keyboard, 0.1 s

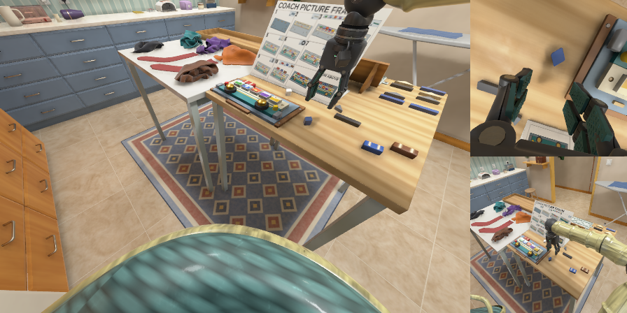R 275 239 467, 0 100 0, -74 0 67, 59. Base. Camera 1135, 0 74 67, 100 0 0

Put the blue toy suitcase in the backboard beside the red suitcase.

> d18 s20 q1
